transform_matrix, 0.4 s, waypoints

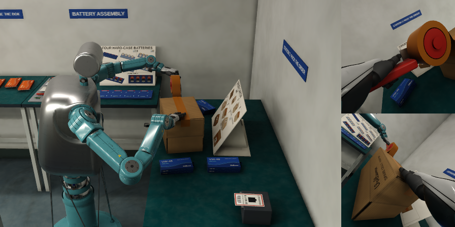R 526 -86 148, 25 31 -92, 56 72 40, 29, tips 56 104 74, 27 143 97, 4 153 103. L 636 434 179, 28 -37 -88, -88 25 -39, 0, tips 66 -95 79, 21 -40 76, 5 -41 68. Base. Camera 215 -1705 1066, 16 88 -45, 98 -18 -1
right matrix: -0.788 0.563 0.248 0.526 0.616 0.725 0.309 -0.086 -0.006 0.396 -0.918 0.148; gripper: 0.029; thumb: 0.056 0.104 0.074; index: 0.027 0.143 0.097; middle: 0.004 0.153 0.103
left matrix: -0.369 -0.885 0.284 0.636 -0.893 0.254 -0.370 0.434 0.256 -0.390 -0.885 0.179; gripper: 0.000; thumb: 0.066 -0.095 0.079; index: 0.021 -0.040 0.076; middle: 0.005 -0.041 0.068
base: 0.000 0.000 0.000

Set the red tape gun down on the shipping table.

right matrix: -0.788 0.568 0.237 0.526 0.615 0.730 0.298 -0.087 -0.004 0.381 -0.924 0.143; gripper: 0.027; thumb: 0.057 0.103 0.074; middle: 0.004 0.152 0.102
left matrix: -0.368 -0.888 0.275 0.639 -0.892 0.254 -0.373 0.477 0.262 -0.383 -0.886 0.181; thumb: 0.064 -0.096 0.079; index: 0.022 -0.041 0.068; middle: 0.005 -0.044 0.062
